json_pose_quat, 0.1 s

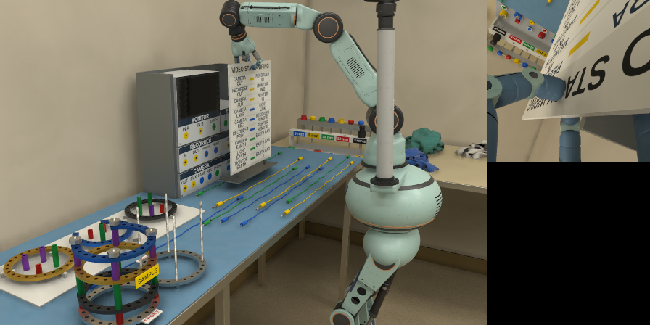R 517 35 460, -1 -59 -81, 100 0 -1, 1, tips 0 -11 133, 5 5 132, -5 5 132. Base. Camera -363 1648 606, 47 -84 -28, -87 -49 0
{"arm": {"position": [0.517, 0.035, 0.460], "rotation": [0.217, 0.670, 0.674, -0.224], "gripper": 0.001, "thumb": [0.000, -0.011, 0.133], "index": [0.005, 0.005, 0.132], "middle": [-0.005, 0.005, 0.132]}, "base": [0.000, 0.000, 0.000]}

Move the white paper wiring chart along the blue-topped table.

{"arm": {"position": [0.517, 0.003, 0.464], "rotation": [0.217, 0.670, 0.674, -0.225], "gripper": 0.014, "thumb": [0.000, 0.007, 0.118], "index": [-0.016, -0.010, 0.107], "middle": [0.016, -0.010, 0.107]}}
